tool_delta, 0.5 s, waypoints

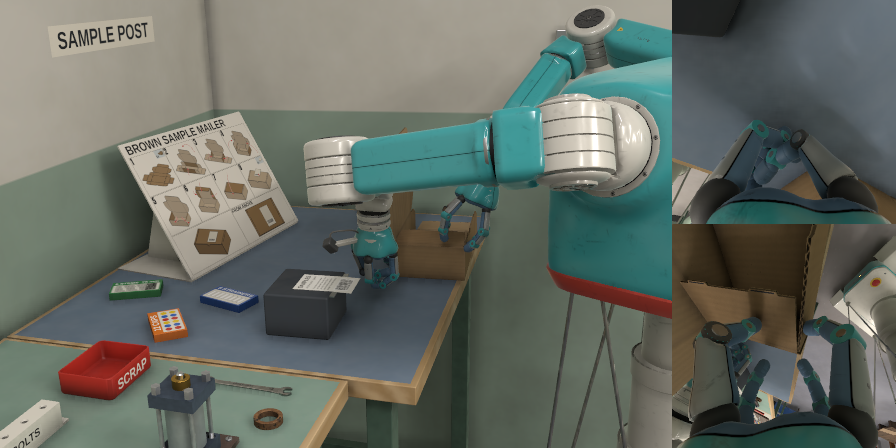R 214 475 1386, -41 90 -10, 49 13 -86, 58, tips 0 -40 123, 35 0 123, 0 31 123, -33 0 122. L 52 545 1321, 0 100 6, -94 -2 35, 0, tips 0 -25 78, -14 0 92, 0 1 107, -98 0 106. Base. Camera 554, -1 30 95, 100 4 0

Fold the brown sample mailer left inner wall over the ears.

R502500513503518500510t500499500i507500500m500509500r492500500 L500499501500501501500t500501507i496500489m500511488r498500498 B499500499
